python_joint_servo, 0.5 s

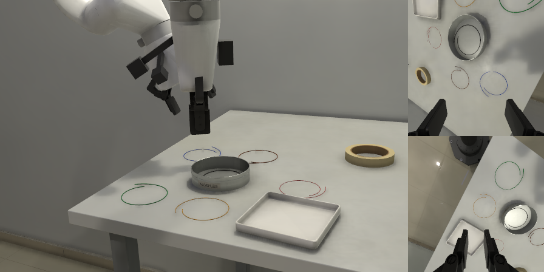R joints 155 -36 -115 96 -34 71 -116, 561 -82 181, -1 0 -100, 27 96 0, 26. L joints 55 23 -47 116 50 33 -152, 635 198 140, 34 -24 -91, -73 54 -42, 88. Camera 348 -765 372, 29 91 -30, 95 -32 -5
right.servo_j([2.705, -0.624, -2.002, 1.682, -0.587, 1.239, -2.028])
right.gripper.move(0.026)
left.servo_j([0.957, 0.394, -0.813, 2.028, 0.875, 0.584, -2.647])
left.gripper.move(0.088)

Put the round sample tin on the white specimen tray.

right.servo_j([3.075, -0.985, -2.108, 1.276, -0.827, 1.326, -1.745])
left.servo_j([0.820, 0.397, -0.877, 1.967, 0.879, 0.721, -2.789])
left.gripper.move(0.089)
